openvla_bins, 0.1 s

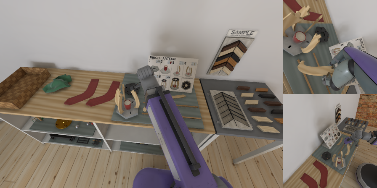R 47 -8 781, 35 71 61, -25 -56 79, 9, tips 16 27 122, 15 68 123, 6 34 78, -8 30 70, -17 31 63. Base. Head 7 49. Camera 852, 0 -66 -75

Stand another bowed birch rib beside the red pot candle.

121 130 126 127 123 121 0 128 128 128 128 128 128 128 128 128 128 128 128 128 128 128 128 128 128 128 128
